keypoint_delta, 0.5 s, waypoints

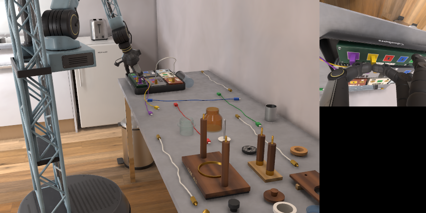R -142 523 2023, 29 92 27, -40 -14 90, 0, tips 0 -13 159, 30 110 168, 0 7 159, -30 110 168. Base. Camera 599, -1 33 94, 100 3 0

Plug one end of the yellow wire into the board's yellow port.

R500517502500501499500501499t500505498i500500500m500494500r500500500 B500500500
